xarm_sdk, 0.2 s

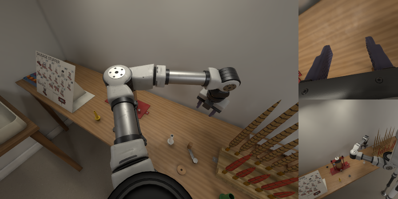R 645 -268 156, 23 -5 -97, -69 -71 -13, 58. Base. Camera 251 1 616, 71 1 -70, 1 -100 0
arm.set_servo_cartesian([645.2, -267.8, 156.2, -172.7, -11.3, -45.6])
arm.set_gripper_position(446)
base.move(0.0, 0.0, 0.0)

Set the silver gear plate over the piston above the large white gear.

arm.set_servo_cartesian([629.2, -320.0, 141.3, -177.0, -10.9, -56.7])
base.move(0.1, 0.1, 0.0)
